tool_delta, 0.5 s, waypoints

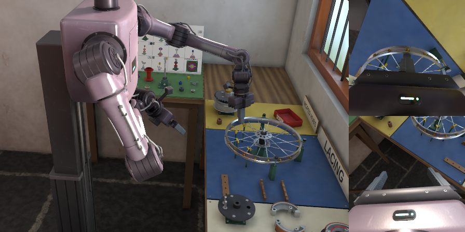R 22 781 1284, 51 75 41, 62 0 -78, 110. L 329 850 1453, 10 98 -15, 83 0 55, 0. Base. Camera 952, 2 50 87, 100 -4 0

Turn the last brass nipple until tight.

R501501500500498500500 L498484496498500489501 B500500500
